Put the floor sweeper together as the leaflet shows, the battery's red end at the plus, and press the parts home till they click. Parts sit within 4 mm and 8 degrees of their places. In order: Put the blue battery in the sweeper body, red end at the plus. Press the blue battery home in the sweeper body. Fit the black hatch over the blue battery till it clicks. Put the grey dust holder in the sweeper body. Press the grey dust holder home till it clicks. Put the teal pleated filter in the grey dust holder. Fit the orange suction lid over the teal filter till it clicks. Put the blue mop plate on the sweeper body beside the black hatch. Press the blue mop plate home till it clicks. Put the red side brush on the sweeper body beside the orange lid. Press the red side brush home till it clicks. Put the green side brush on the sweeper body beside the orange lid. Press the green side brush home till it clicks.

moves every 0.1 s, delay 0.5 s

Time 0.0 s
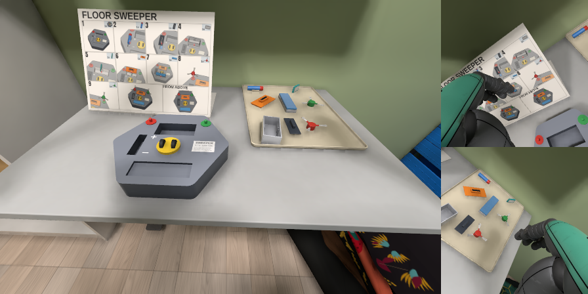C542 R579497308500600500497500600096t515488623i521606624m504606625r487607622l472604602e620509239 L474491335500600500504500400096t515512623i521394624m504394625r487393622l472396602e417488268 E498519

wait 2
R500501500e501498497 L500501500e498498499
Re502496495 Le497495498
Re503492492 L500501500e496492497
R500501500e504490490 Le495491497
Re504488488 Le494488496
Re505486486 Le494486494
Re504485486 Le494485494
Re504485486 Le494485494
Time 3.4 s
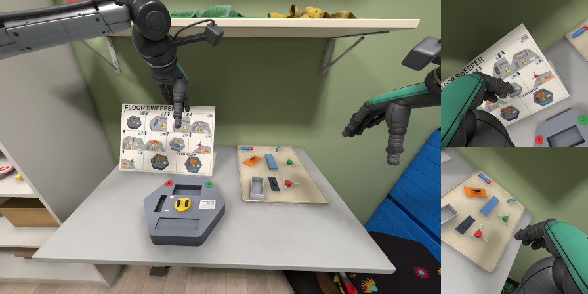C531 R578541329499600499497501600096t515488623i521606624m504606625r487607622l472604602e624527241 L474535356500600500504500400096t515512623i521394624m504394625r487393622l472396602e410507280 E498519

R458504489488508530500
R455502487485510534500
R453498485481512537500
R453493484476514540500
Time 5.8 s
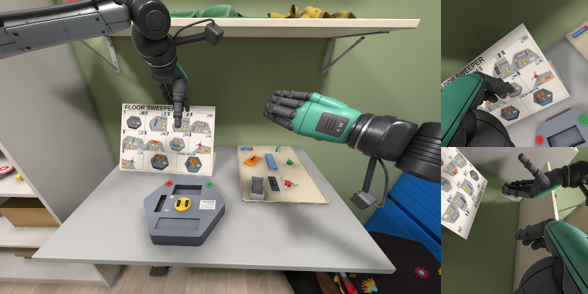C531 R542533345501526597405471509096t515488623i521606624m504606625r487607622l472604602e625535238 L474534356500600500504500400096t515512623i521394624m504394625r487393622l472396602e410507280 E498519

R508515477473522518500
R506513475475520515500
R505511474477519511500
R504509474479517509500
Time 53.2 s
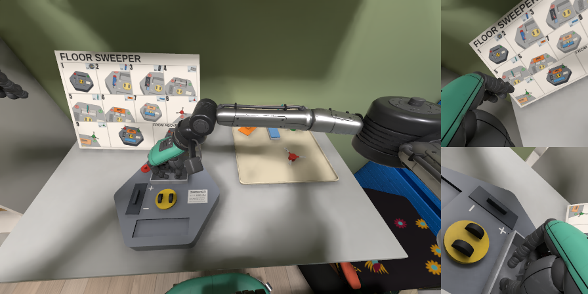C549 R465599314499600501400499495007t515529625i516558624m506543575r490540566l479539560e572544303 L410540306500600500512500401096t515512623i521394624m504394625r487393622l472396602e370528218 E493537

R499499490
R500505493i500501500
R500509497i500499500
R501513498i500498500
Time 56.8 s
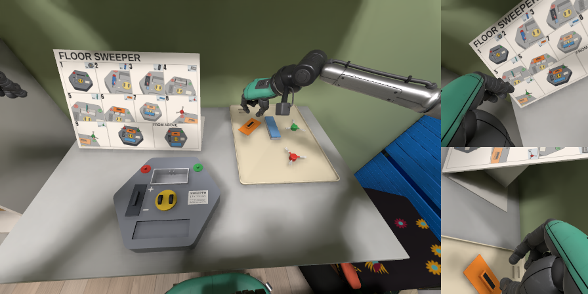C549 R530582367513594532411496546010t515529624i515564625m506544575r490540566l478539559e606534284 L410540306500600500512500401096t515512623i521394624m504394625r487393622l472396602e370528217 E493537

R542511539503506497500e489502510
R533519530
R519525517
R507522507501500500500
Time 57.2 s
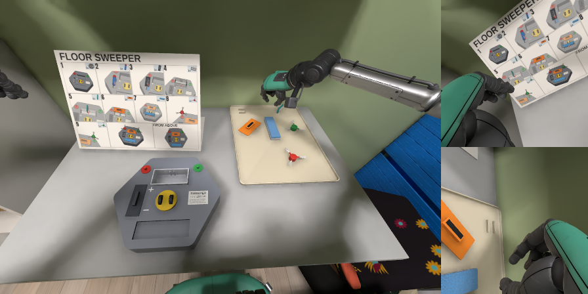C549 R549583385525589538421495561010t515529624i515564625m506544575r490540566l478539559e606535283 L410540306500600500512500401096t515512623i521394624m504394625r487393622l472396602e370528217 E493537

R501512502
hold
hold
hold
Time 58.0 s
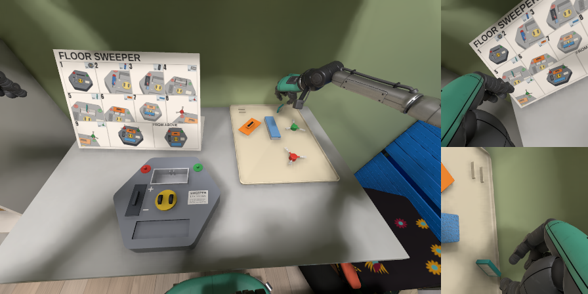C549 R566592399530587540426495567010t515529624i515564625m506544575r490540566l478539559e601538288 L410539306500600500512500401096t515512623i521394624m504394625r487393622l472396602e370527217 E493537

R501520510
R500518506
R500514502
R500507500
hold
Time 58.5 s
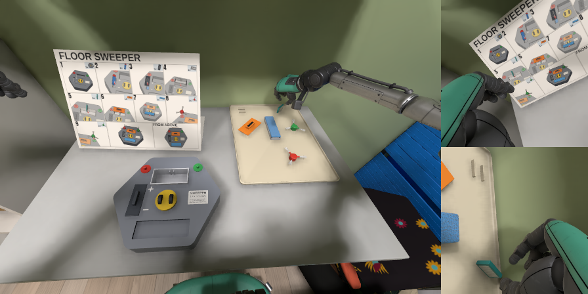C549 R566595402530587540426495567010t515529624i515564625m506544575r490540566l478539559e598540290 L410539306500600500512500401096t515512623i521394624m504394625r487393622l472396602e370527217 E493537

R500500500
hold
Rt500503500i500497500
Rt500505500i500495500
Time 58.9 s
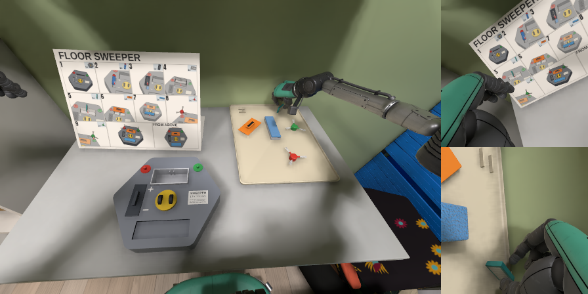C549 R566602404530587540426495567010t515529624i515564625m506544575r490540566l478539559e595543291 L410539306500600500512500401096t515512623i521394624m504394625r487393622l472396602e370527217 E493537

Rt500505500
Rt500505500i501495500
Rt500504500i501495500
Rt500504500i501495500
Rt500505500i500495500
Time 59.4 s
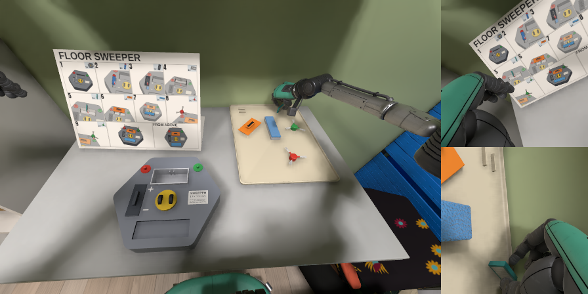C549 R566602404530587540426495567008t515530624i515563625m506543574r490540566l478539559e595543291 L410539306500600500512500401096t515512623i521394624m504394625r487393622l472396602e370527217 E493537

Rt500501500
Rt500504498i500495498m500500499
Rt501509497i502491496m500500497r500500498l501500498
R500498500t501513495i502489495r500500497
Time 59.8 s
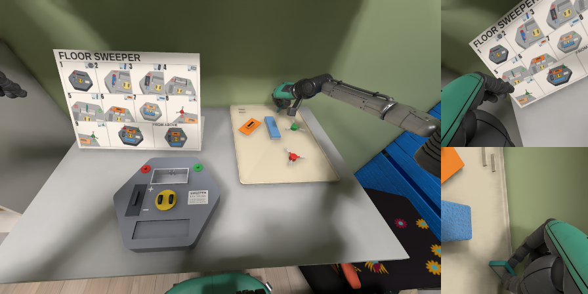C549 R566602404530587540426495567000t515536624i516557626m506543574r490540566l478539559e595543291 L410539306500600500512500401096t515512623i521394624m504394625r487393622l472396602e370527217 E493537

R500488500t501512496i502490496m500500497l501501497
R499475499m500500497r500500497
R495460494500499500500i502489496m500500497r500500497l501500498e510482496
R488451488500497500500m500500497l500500498e513478493
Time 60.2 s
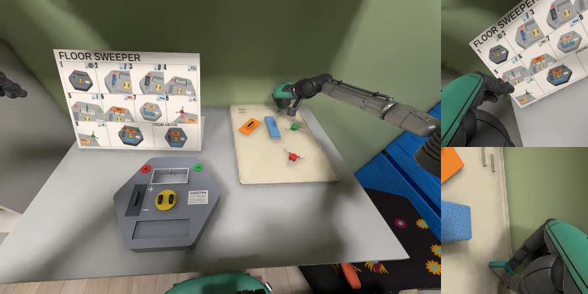C549 R566602404530587540426495567000t515537624i516555625m506544573r490540565l478539559e595543291 L410539306500600500512500401096t515512623i521394624m504394625r487393622l472396602e370527217 E493537

R476456477499495501500m500500497r500500497l500500498
R464470466499492501500
R456486458498490501500m500500497r500501497l500501498
R453494456498488501500
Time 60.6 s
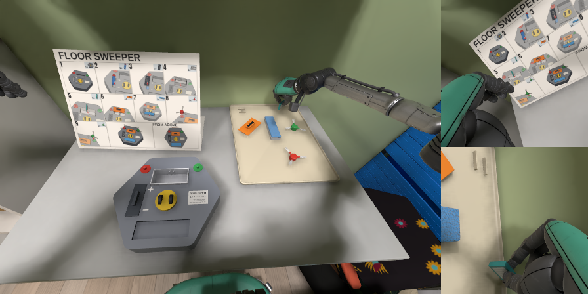C549 R566596404530587540426495567000t515538624i517555625m506544570r490540562l479540556e596541291 L410539306500600500512500401096t515512623i521394624m504394625r487393622l472396602e370527217 E493537

R452499455497488501500m500500497l500501498e509497491
R452500454497487502500m500501498r499501498l500501498e506497494
R452500454497487502500e503498497
R452502454497487501500
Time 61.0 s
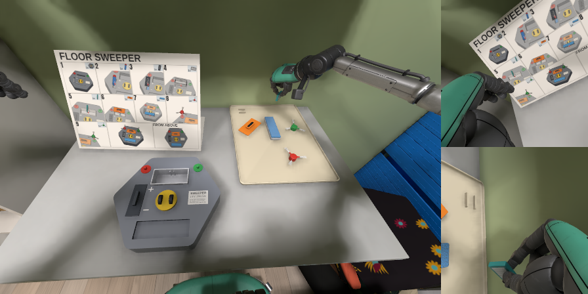C549 R555581394526587542420495560000t515538624i517555625m506544567r491540559l479540554e602535287 L410540306500600500512500401096t515512623i521394624m504394625r487393622l472396602e370527217 E493537

R452501455497487501500t502511496m500501499r500502499
R451501455497487501500
R451501455497487501500
R452500455498487501500e488499511
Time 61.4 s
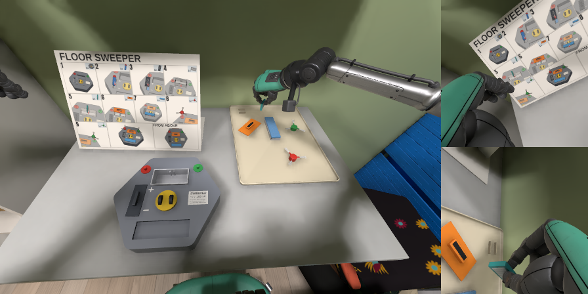C549 R535580376517588543411495546000t515538624i517555625m506544564r490541557l478542551e606534283 L410540306500600500512500401096t515512623i521394624m504394625r487393622l472396602e370528217 E493537

R453499456498487501500e487497512
R453500456497487500500
R452500456497487500500
R452500455498488500500
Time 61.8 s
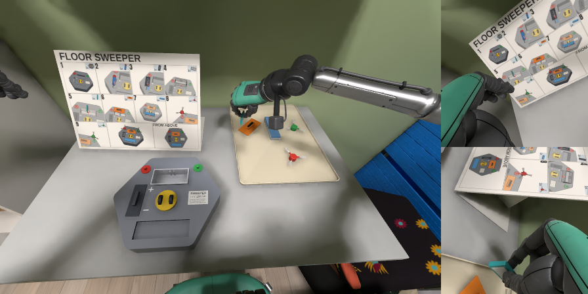C549 R515580357509590543404495529000t515538624i517555625m506546563r490543556l478542551e605534284 L410540306500600500512500401096t515512623i521394624m504394625r487393622l472396602e370528217 E493537

R452500455498490501500
R452501456498492501500e467501519
R454504458499494500500e463502519
R459509462499496500500e464505516
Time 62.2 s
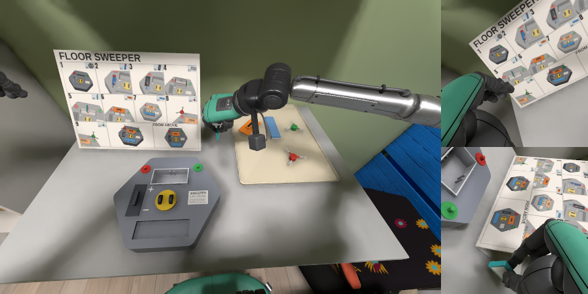C549 R493580337500592540401496509000t515538624i517555625m506546563r490543555l478542551e598534291 L410539306500600500512500401096t515512623i521394624m504394625r487393622l472396602e370527217 E493537

R472516474
R486519487
R496514495
hold
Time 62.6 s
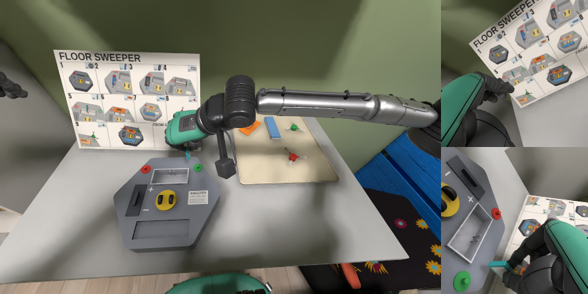C549 R476581321495592538400495498000t515538624i517555625m506546563r490543555l478542551e589535297 L410540306500600500512500401096t515512623i521394624m504394625r487393622l472396602e370528217 E493537

hold
hold
R501501501501502503500
R501503501501504506500
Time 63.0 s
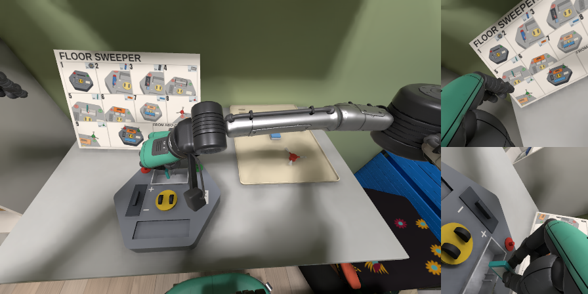C549 R466587312495593537400496496000t515538624i517555625m506546563r490543555l478542551e578538301 L410540306500600500512500401096t515512623i521394624m504394625r487393622l472396602e370527217 E493537

R501504500500504505500
R501503500
R500503500
R500504500
R500503501
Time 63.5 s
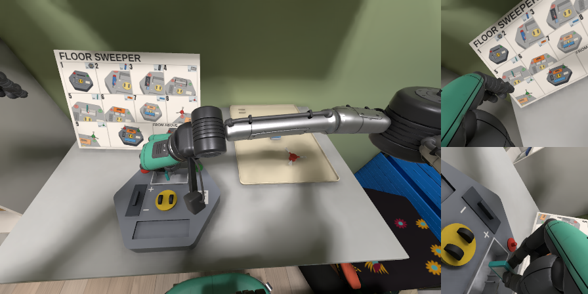C549 R466588312493592538400493498000t515538624i517555625m506546563r490543555l478542551e579541300 L410540306500600500512500401096t515512623i521394624m504394625r487393622l472396602e370528217 E493537

R500503501501500500500
R500503499506500500500
R500504497510500501500
R500504496510500501500
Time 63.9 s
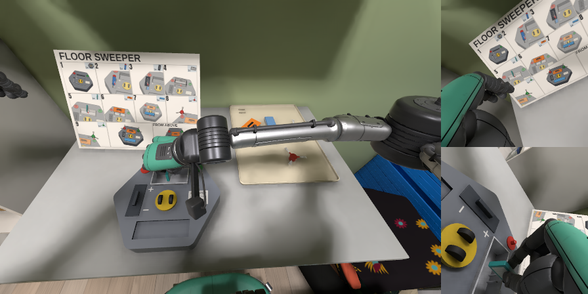C549 R466589312491592538401490501000t515538624i517555625m506546563r490543555l478542551e579542300 L410540306500600500512500401096t515512623i521394624m504394625r487393622l472396602e370527217 E493537

R501503496508500500500
R500501498505500500500
hold
R500500500
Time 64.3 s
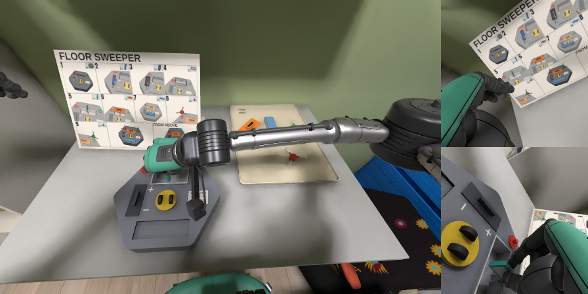C549 R466591312491591541401490500000t515538624i517555625m506546563r490543555l478542551e579543300 L410540306500600500512500401096t515512623i521394624m504394625r487393622l472396602e370527217 E493537

hold
hold
Rt503511497
R500500499
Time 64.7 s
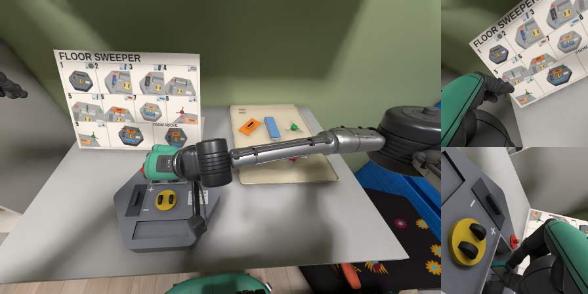C549 R466592311490586551401489499000t515538624i517555625m506546563r490543555l478542551e579546299 L410540306500600500512500401096t515512623i521394624m504394625r487393622l472396602e370527217 E493537

R500502499
R500504499
R500504500
R500504500
R500506500
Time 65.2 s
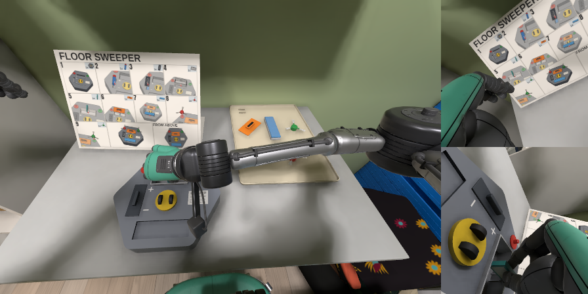C549 R466592311490585551401489499000t516538624i517555625m506546563r490543555l478542551e579546299 L410540306500600500512500401096t515512623i521394624m504394625r487393622l472396602e370527217 E493537

R500508500
R500509500
R500509500e499501500
Re499499501
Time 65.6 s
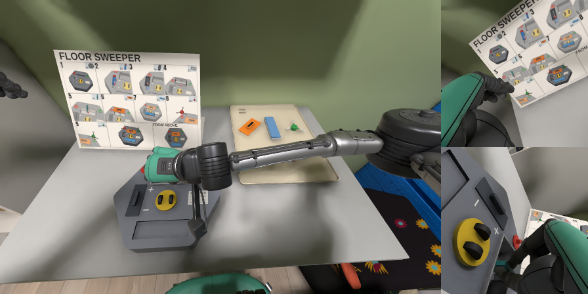C549 R466593311490585551401489499000t516538624i517555625m506546563r490543555l478542551e579547299 L410540306500600500512500401096t515512623i521394624m504394625r487393622l472396602e370527217 E493537

hold
hold
hold
Rt502508497i501492497
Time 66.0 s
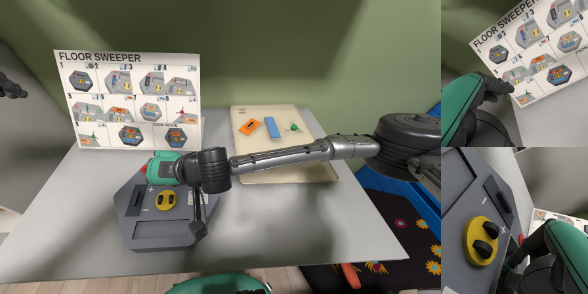C549 R466597311490586551401489499000t516538624i517555625m506546563r490543555l478542551e579549299 L410540306500600500512500401096t515512623i521394624m504394625r487393622l472396602e370527217 E493537

Rt500503499i500497499
Rt500499500i500501500
Rt500499500i500501500
Rt501498500i500502500
Rt501498500i500502500
Rt500494500i499506500m500500502r500499501l500499501
Rt500493500i499508500m500498506r500499502
Rm500499504r500499505l501498505
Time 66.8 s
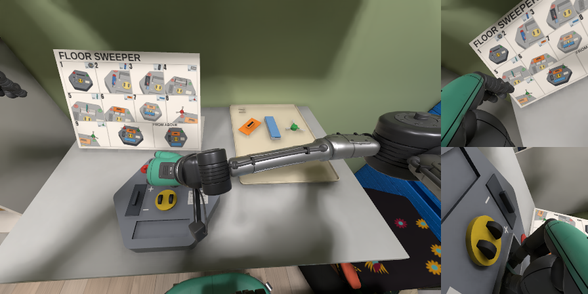C549 R466597311490585551401489499000t515537624i517556626m506546563r490543555l478542551e579548299 L410539306500600500512500401096t515512623i521394624m504394625r487393622l472396602e370527217 E493537

Rt500497500i499504500m500499507r500499504l500499504
Rm500501504r500498506l500499503
Rr500499505l500499504
Rm500500502r500499505l501499504
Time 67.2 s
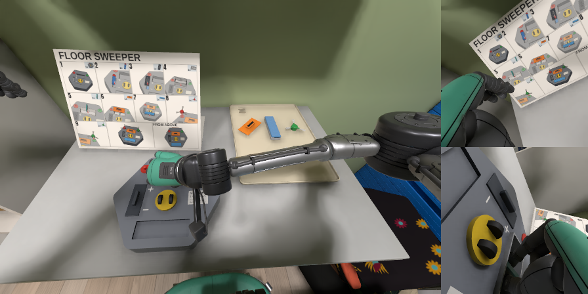C549 R466597311490585551401489499005t516533624i516560625m506546564r490543556l478541551e579549299 L410539306500600500512500401096t515512623i521394624m504394625r487393622l472396602e370527217 E493537

R500494499m500500502r500500502l501499503
R500489499r500500502l501500502
R500484500m500500502r500500501
R500484500
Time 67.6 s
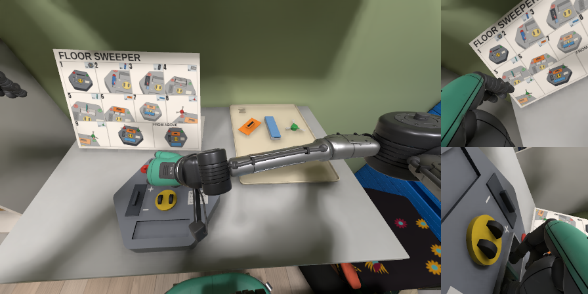C549 R466597311490585551401489499012t516529624i515566625m506545571r490540563l478539556e579549299 L410539306500600500512500401096t515512623i521394624m504394625r487393622l472396602e370527217 E493537

R500489500m500499501
hold
R500499500
hold
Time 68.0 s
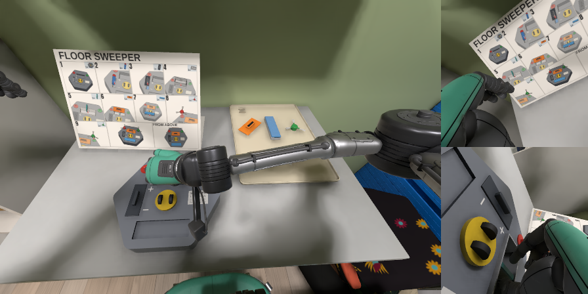C549 R466595311490585551401489499012t515528624i515566625m506544573r490540566l479539559e579548299 L410539306500600500512500401096t515512623i521394624m504394625r487393622l472396602e370527217 E493537

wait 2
R508485507500501500500t500494500i500505500
R516473516499504500500t500489500i500511500
R527474527497514500500t500484500i500516500
R533486533494524499500
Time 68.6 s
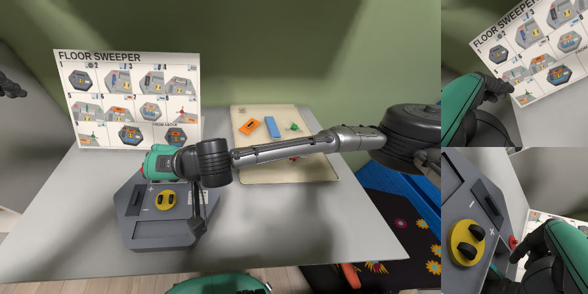C549 R466591311490585551401489499011t515528624i515566625m507544574r490540566l479539560e579545299 L410539306500600500512500401096t515512623i521394624m504394625r487393622l472396602e370527217 E493537

R532494534492531500500e508495497
R528497531492533501500e501497500
R526498528493534502500e498500501
R525499527493534503500e497503501
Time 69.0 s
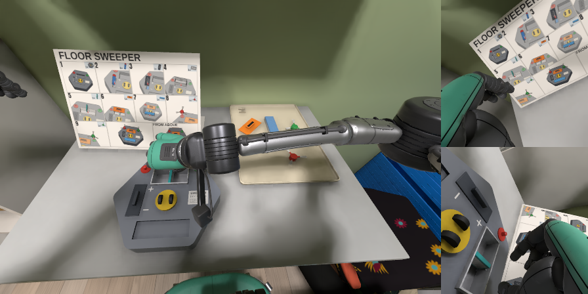C549 R470584315492586551401489503022t515521624i515573626m507544574r490540566l479539560e582542299 L410539306500600500512500401096t515512623i521394624m504394625r487393622l472396602e370527217 E493537

R525499527494533504500e496501501
R526500527494533504500
R527499527495533505500
R527499527495533506500
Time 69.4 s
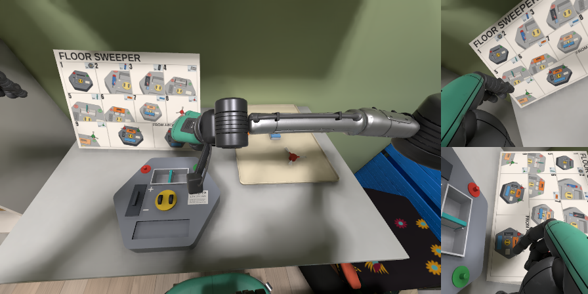C549 R485582329513592538414491550036t515512624i515582625m506544574r490540566l479539560e586540297 L410540306500600500512500401096t515512623i521394624m504394625r487393622l472396602e370527217 E493537

R527499527496533506500
R527499527497533506500e496500502
R527499527498533507500e496500502
R528499527499533507500e496501502
